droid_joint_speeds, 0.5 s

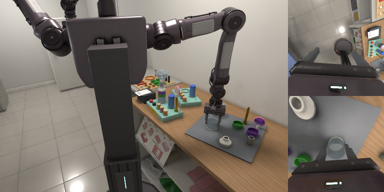R joints 35 107 -116 105 -10 -1 -67, 69 -535 43, 0 0 -100, 50 87 0, 57. L joints -30 146 44 94 -84 46 133, 483 251 507, 0 0 -100, 0 -100 0, 110. Torso joints 896. Base. Camera -730 -56 662, 89 -9 -44, -12 -99 -5

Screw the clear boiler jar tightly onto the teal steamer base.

[-0.03, 0.22, 0.32, 0.19, -0.29, 0.03, -0.18, 0.52, 0.00, 0.00, 0.00, 0.00, 0.00, 0.00, 0.00, 0.00, 0.000, 0.000, 0.000, 0.000]
